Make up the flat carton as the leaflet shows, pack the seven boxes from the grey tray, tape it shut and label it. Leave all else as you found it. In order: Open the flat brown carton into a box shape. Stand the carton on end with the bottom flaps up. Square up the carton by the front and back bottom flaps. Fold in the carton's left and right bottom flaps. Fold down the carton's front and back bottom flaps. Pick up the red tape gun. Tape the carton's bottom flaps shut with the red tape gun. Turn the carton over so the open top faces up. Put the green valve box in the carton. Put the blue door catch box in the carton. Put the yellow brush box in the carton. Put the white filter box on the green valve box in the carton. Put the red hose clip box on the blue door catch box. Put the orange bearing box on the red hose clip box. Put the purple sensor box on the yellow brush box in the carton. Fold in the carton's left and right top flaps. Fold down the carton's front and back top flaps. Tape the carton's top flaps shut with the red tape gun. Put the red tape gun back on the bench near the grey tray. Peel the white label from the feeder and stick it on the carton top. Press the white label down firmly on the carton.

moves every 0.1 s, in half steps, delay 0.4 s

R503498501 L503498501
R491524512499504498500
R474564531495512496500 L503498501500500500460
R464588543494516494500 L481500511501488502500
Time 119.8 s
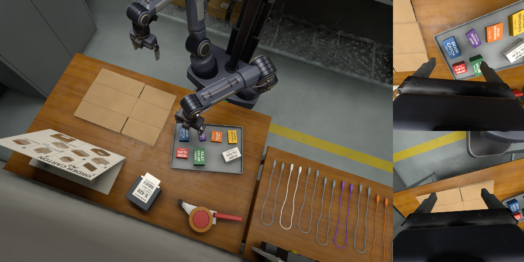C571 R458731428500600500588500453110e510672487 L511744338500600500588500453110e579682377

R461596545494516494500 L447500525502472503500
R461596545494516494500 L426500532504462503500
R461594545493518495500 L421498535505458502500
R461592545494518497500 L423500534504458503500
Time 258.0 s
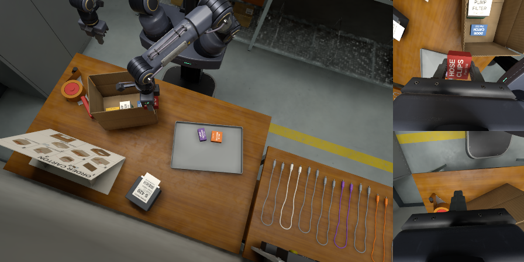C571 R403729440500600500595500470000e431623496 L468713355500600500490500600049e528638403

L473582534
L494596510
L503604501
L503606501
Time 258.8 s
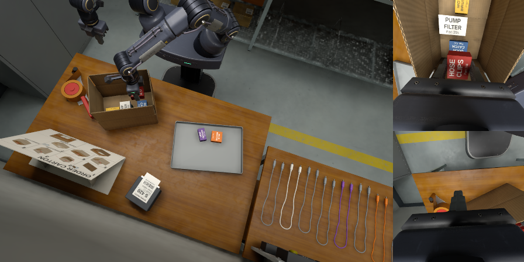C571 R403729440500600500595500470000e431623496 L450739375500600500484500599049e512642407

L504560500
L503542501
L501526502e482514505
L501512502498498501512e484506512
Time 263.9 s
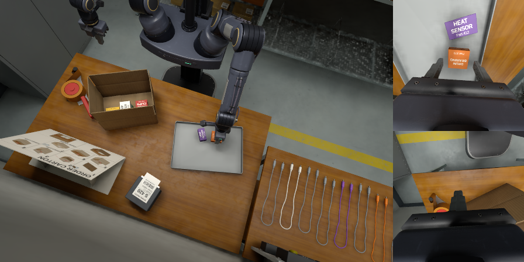C571 R403729440500600500595500470000e431623496 L548773338500600500513500599074e558652385

L501498502
hold
hold
hold
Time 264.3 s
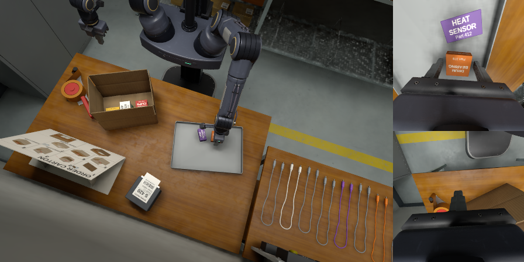C571 R403729440500600500595500470000e431623496 L548780338500600500513500599074e557656381

hold
L501498502500500500497
hold
L501498502500500500497
hold
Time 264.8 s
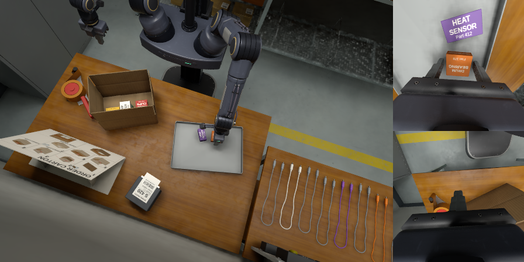C571 R403729440500600500595500470000e431623496 L548779338500600500513500599071e557656381

L500498500500500500497
hold
L499500503498500501497
hold
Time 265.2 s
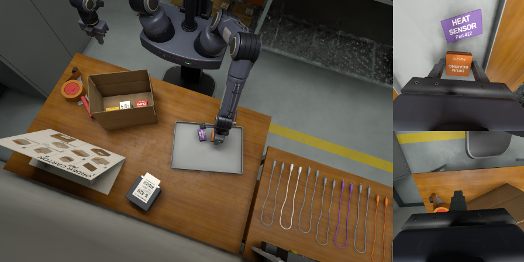C571 R403729440500600500595500470000e431623496 L548779338500600500513500599065e557656381

L501498502500500500497
hold
L501500502500500500497
L501500502
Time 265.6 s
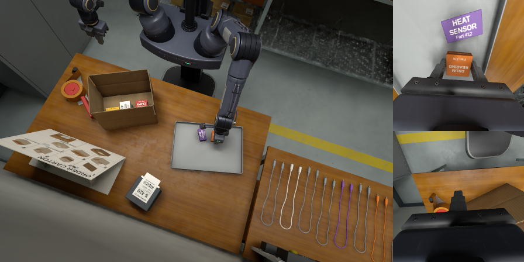C571 R403729440500600500595500470000e431623496 L548780338499600500513500599059e557656381

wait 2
L501480502
L501458502
L500432500
L499412503500498500500
L486396508500494500500
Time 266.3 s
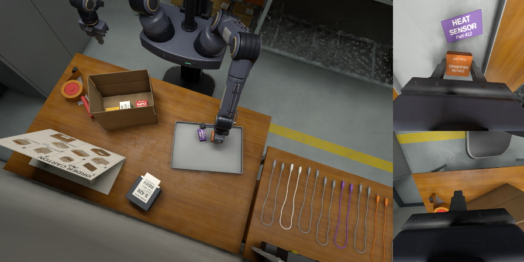C571 R403729440500600500595500470000e431623496 L548779338499600500513500599056e557656381

L471386514500492500500
L457386517500492500500e497446559
L450388521500492500500e497454557
L444392522500494500500e494460554
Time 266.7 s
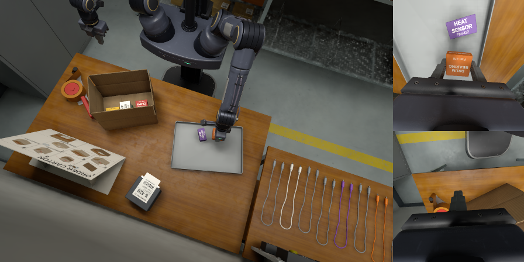C571 R403729440500600500595500470000e431623496 L548766338499600500512500599056e558647388

L439394525500494500500e493466550
L429406529502494499500
L418414534500492500500
L407434539500492500500
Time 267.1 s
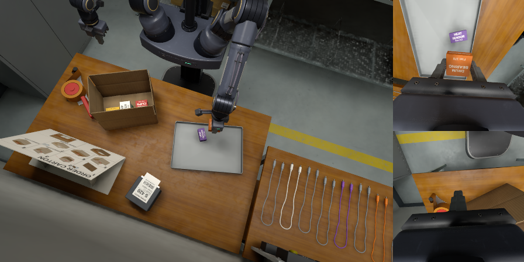C571 R403729440500600500595500470000e431623496 L539741341499600500506500600056e557635401

L396450543500492500500
L388472545500492500500
L388488545500494500500
L384494547500494500500
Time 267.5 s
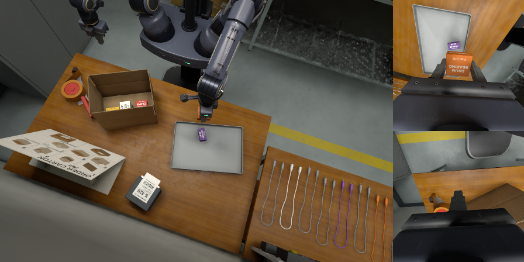C571 R403729440500600500595500470000e431623496 L523721347500600500501500600056e555629411

L386496546501492502500
L387498548501492502500
L387500548500492500500
L388500545498492501500
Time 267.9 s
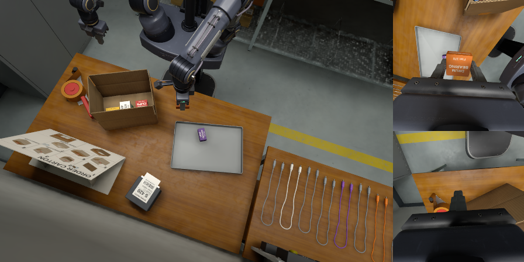C571 R403729440500600500595500470000e431623496 L499714356500600500495500600056e545627414

L388504545499492503500
L402526541500494500500
L418552534500494500500e434536493
L453572519
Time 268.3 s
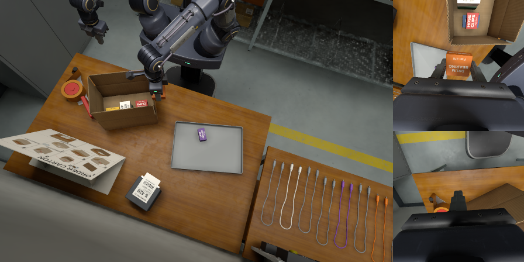C571 R403729440500600500595500470000e431623496 L474713366500600500489500599056e531630414

L488580507
L504580500
L504582500
L503584501
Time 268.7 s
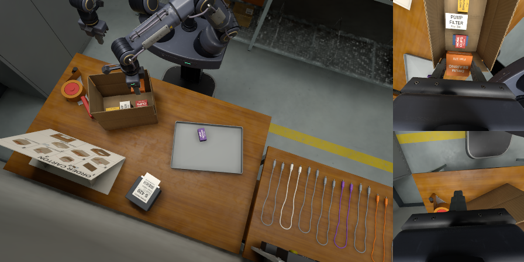C571 R402729440500600500595500470000e431623496 L452719375501600500484500599056e514636415

L503580501
L504576503
L503570501
L503558501
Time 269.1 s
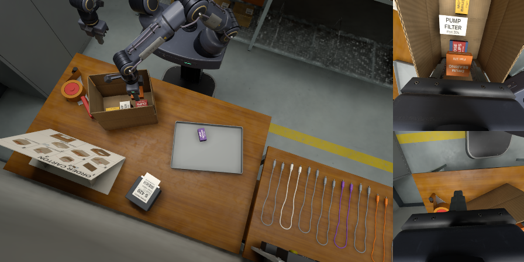C571 R403729440500600500595500470000e431623496 L450740375500600500484500599056e507643410

L503542501
L503524501
L503514501500500500511
hold
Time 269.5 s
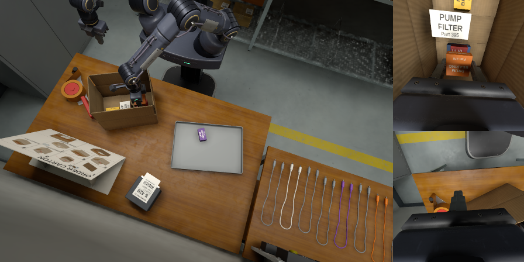C571 R402729440500600500595500470000e431623496 L450755375500600500484500599056e503649408

hold
hold
hold
hold
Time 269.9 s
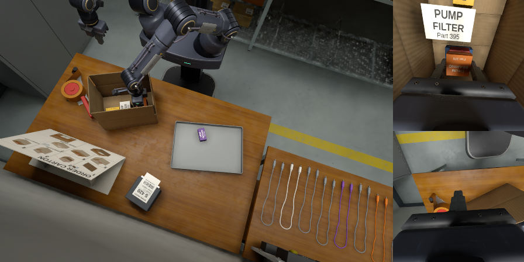C571 R402729440500600500595500470000e431623496 L450763375500600500484500599056e500652407

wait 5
L505500502
hold
L503498501
hold
L501494502
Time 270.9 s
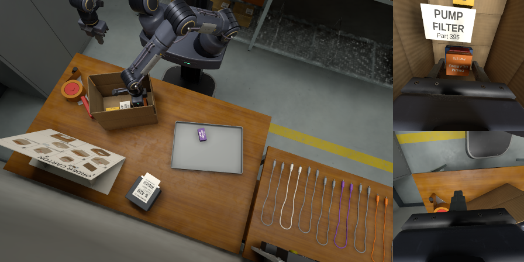C571 R402729440500600500595500470000e431623496 L450763375500600500484500599067e500652407

L503472501
L503442501e525472507
L503408501e535458513
L503386501e540454521
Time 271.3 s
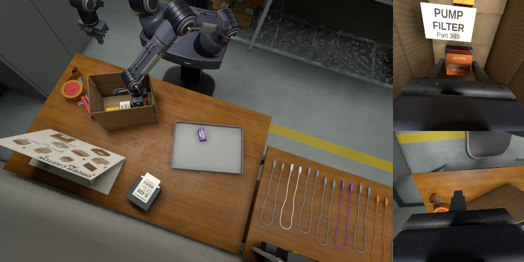C571 R402729440500600500595500470000e431623496 L450763375500600500483500599067e500652407

L501374502
L505378502500502500500
L521382493492514498500
L544398480484526495500
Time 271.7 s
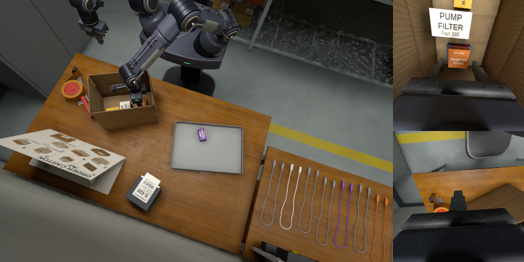C571 R402729440500600500595500470000e431623496 L450748375500600500484500599067e507644410

L575448467483534494500
L603502454483536491497
L613538448484540488500
L611550449482548485500
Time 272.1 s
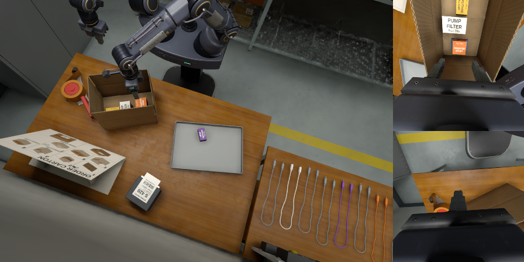C571 R402729440500600500595500470000e431624496 L453722374501600495491505599067e517634416

L607552454484552484497e547492485
L610552452486554480500e547496481
L609552453489554481497
L609552453491554480500
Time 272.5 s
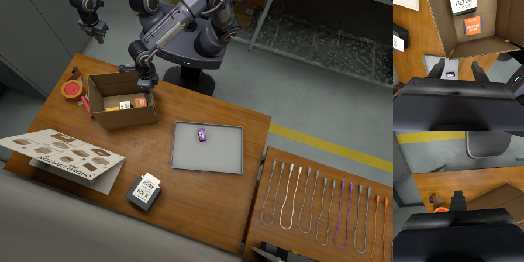C571 R403729440500600500595500470000e431624496 L471722365504599484516515597064e526630416

L610552454493556479497
L606552456497554479500
L604558457498552480500
L597566460499548482500
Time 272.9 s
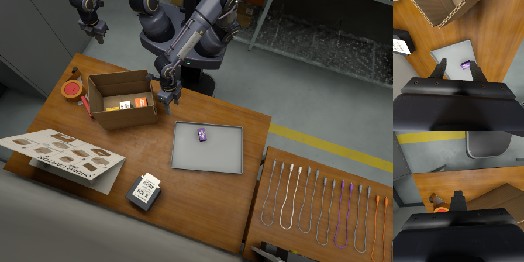C571 R403729440500600500595500470000e431623496 L494733355508595471555520581058e536629413

L573578470502550483500
L548580480503548485500
L521550493501530490500
L507516501
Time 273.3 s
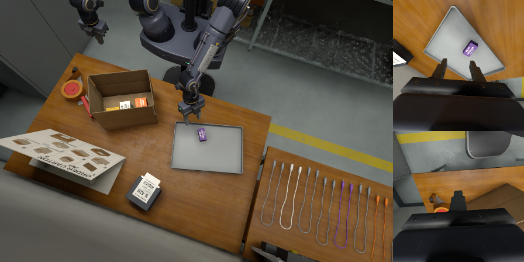C571 R403729440500600500595500470000e431623496 L518746344509593465585511551055e544632406

hold
hold
hold
hold
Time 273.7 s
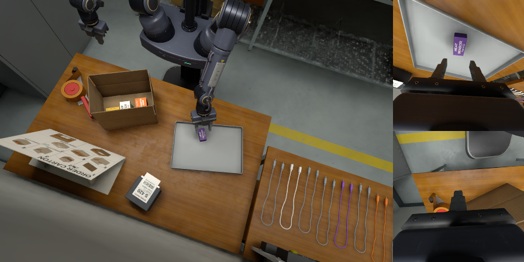C571 R403729440500600500595500470000e431623496 L529761340508593464598500521055e543639397

L500498500
L499498498
L500498500
hold
hold
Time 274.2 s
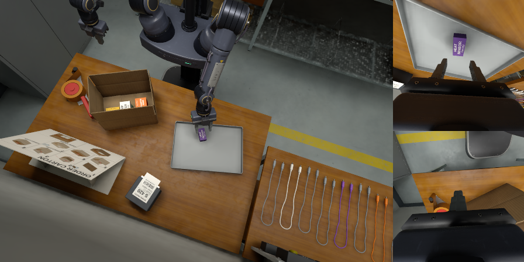C571 R403729440500600500595500470000e431623496 L529761340508593463598500521055e543639397

L501530502500502500500
L500562500e450538468
L500570500
L501558502
L499542503
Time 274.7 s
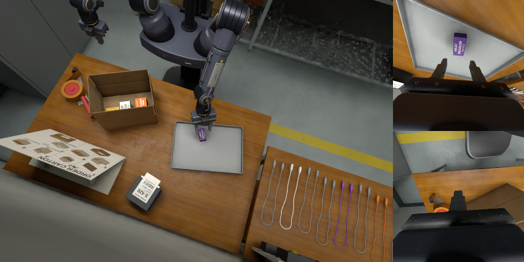C571 R403729440500600500595500470000e431623496 L529761339508593463598500521055e543639397

L501528502500500500497
L503512501
hold
hold
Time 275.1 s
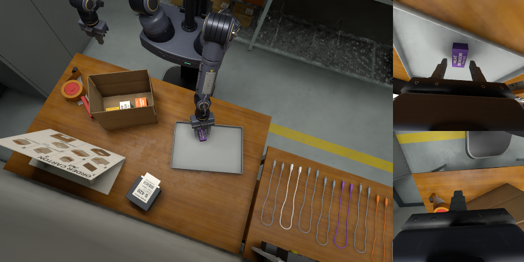C571 R403729440500600500595500470000e431623496 L529775339508593463598500520055e530648391

hold
L501500502500500500497
hold
L501498502498500501497
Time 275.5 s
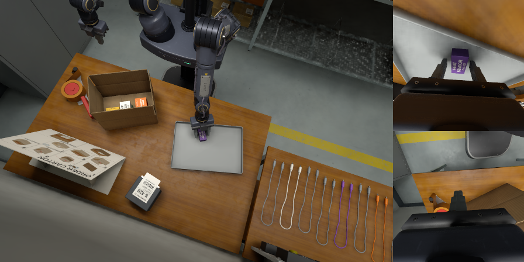C571 R403729440500600500595500470000e431623496 L529778339508593464598500520054e525651390

L501498502
L501500502500500500497
hold
L503498501500500500497
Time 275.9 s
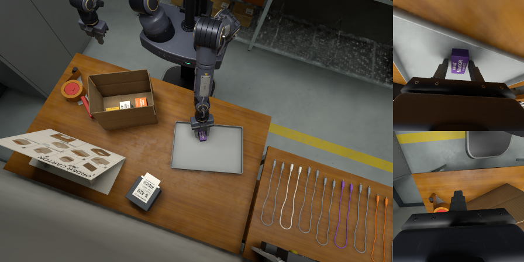C571 R403729440500600500595500470000e431623496 L529778339508593463598500520046e523651390

hold
L501498502500500500497
hold
L501500502500500500497
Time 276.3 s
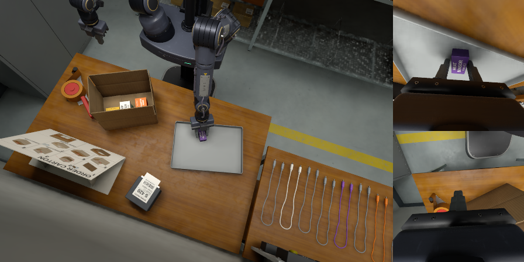C571 R403729440500600500595500470000e431623496 L529778339507593463598500520040e524651390

hold
L501500502500500500497
hold
hold
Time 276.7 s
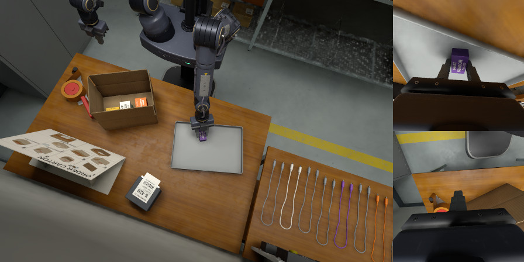C571 R403729440500600500595500470000e431623496 L529778339508593463598500520037e524651390

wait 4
L502502503
hold
hold
hold
L502482503
L502460503
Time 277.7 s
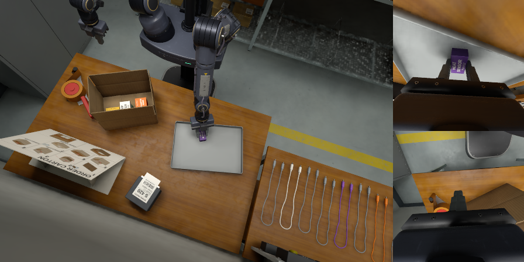C571 R403729440500600500595500470000e431623496 L529778339508593463598500520034e524651390

L503432501
L501416502500506500500
L489408504500528500500
L472406507500550500500
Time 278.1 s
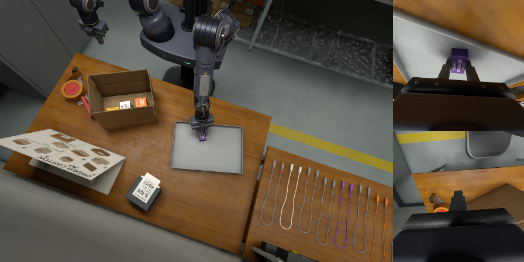C571 R403729440500600500595500470000e431623496 L529777340508593463598500520034e525650391

L456398511500558500500
L442396514500554500500
L431392516500552500500
L426396519500552500500
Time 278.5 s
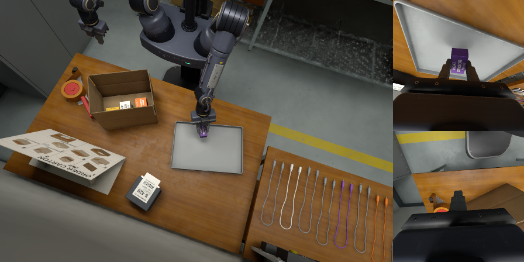C571 R403729440500600500595500470000e431623496 L528760340504593463599500512034e545639397

L420404522500554500500
L413410524500558500500
L403426527500560500500
L393442530500562500500e490516469
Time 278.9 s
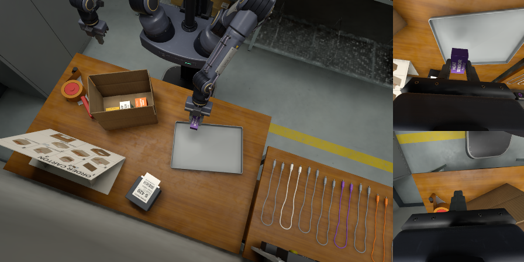C571 R403729440500600500595500470000e431623496 L514735343488593465594500467034e565631409

L383462533501560502500
L382478534501558502500
L376490537500560500500
L375496538498558501500
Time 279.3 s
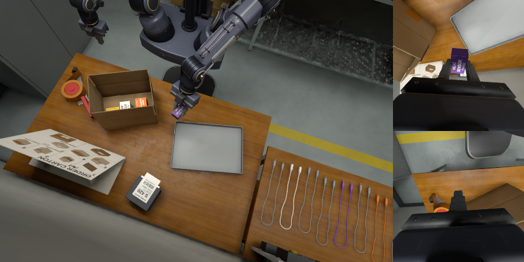C571 R403729440500600500595500470000e431623496 L493717348474593473571500429034e565632407

L379500534498542501500
L379498534498526501500
L381498533
L380498531
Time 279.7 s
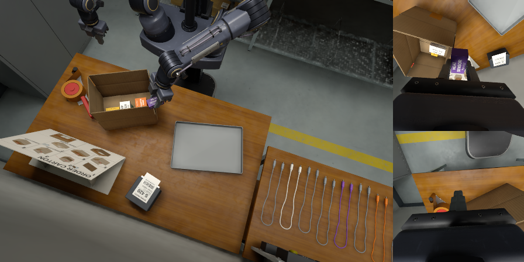C571 R403729440500600500595500470000e431623496 L470713354465593486538500407034e557638398

L383498529
L383504529
L394528528e401554507
L413556524
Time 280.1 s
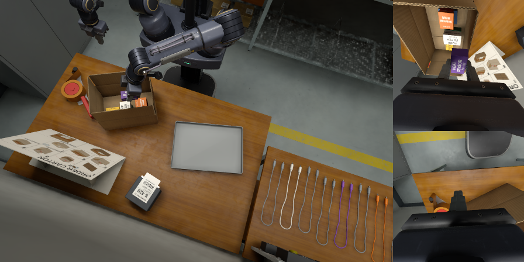C571 R403729440500600500595500470000e431623496 L439713362463593494516500401034e531647392

L452582513
L488598502
L503610498
L504612500
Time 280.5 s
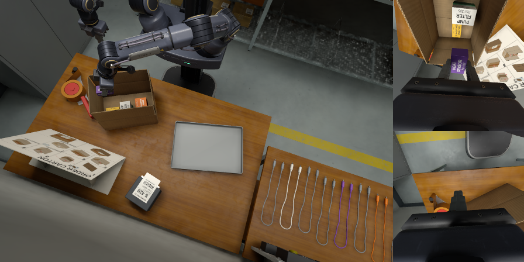C571 R402729440500600500595500470000e431623496 L417715367464593494517500401034e514654393

L503608501
L503610501
L503592501
L505576502
